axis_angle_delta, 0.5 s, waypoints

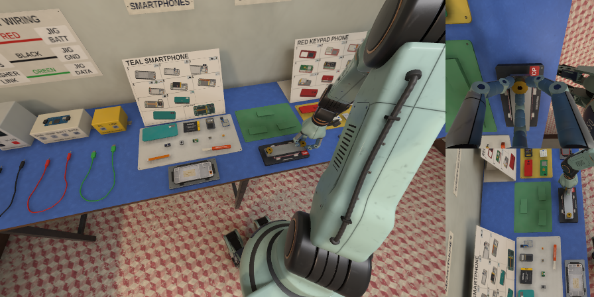R 282 -306 872, 0 0 -100, -74 68 0, 22, tips 0 -19 147, 16 10 146, -17 10 146. Camera 37 183 1490, 49 -21 -85, -39 -92 0

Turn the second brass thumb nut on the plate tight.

position: -0.1 0.0 0.1; rotation: 0.00 0.00 1.00 34.2; gripper: 3.0; thumb: 0.0 -0.4 0.0; index: 0.3 0.2 0.0; middle: -0.3 0.2 0.0
